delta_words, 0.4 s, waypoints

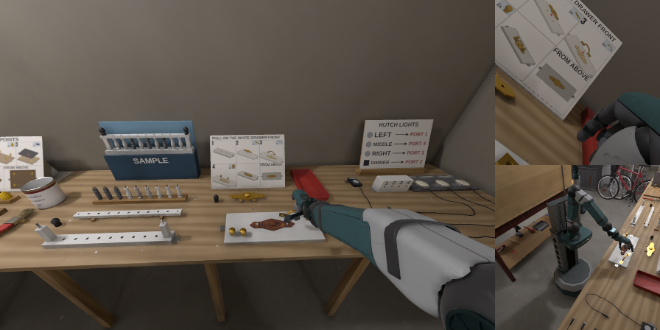R 198 509 498, 0 94 34, 5 -34 94, 50, tips 15 3 124, 15 93 126, 6 43 75. Base. Head 12 31. Camera 1451, 0 52 86, 100 0 0

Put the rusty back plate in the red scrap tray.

R left 35 down 4 near 11 tipnear 6 ccw 4 close 25t501519483i501481482m500500500 B500500500 E500501
